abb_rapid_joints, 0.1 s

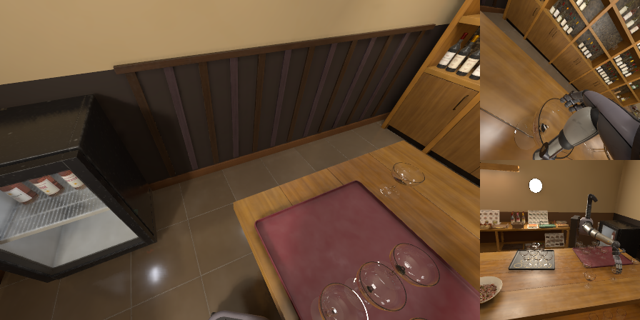R joints 122 77 43 42 -98 -55 44, 404 -721 1025, 0 0 -100, 29 -96 0, 81, tips 10 -10 103, 19 90 103, 3 91 102, -12 91 101. Torso joints 824. Base. Camera 130 7 1498, 68 9 -72, 13 -99 0
MoveAbsJ [121.6,76.6,42.8,42.0,-98.1,-55.3,44.0], vmax, fine, tool0;
g_MoveTo 80.6;
Set_thumb [10.5,-10.3,102.8];
Set_index [18.7,89.8,102.6];
Set_middle [2.8,90.8,102.0];
Set_ring [-11.5,90.8,101.3];
Set_torso [824.3];
Set_base [0.0,0.0,0.0];

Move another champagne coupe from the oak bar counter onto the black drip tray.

MoveAbsJ [121.5,76.6,42.8,41.9,-98.0,-55.2,44.0], vmax, fine, tool0;
g_MoveTo 68.3;
Set_thumb [7.0,3.3,105.4];
Set_index [17.6,84.2,103.9];
Set_middle [2.9,85.1,103.1];
Set_ring [-11.4,85.0,102.6];
Set_base [0.1,0.1,0.0];
